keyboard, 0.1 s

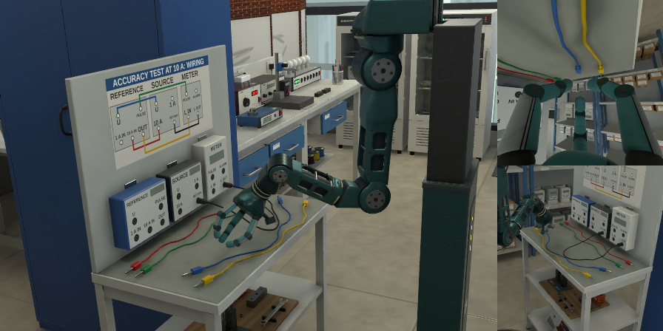R -97 655 1438, -64 66 -39, 16 -39 -91, 28, tips 0 -23 153, 19 11 152, -19 11 153. Base. Camera 1535, -1 30 95, 100 5 0

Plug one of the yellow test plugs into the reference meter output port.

> a9 f6 s22 q4 j1
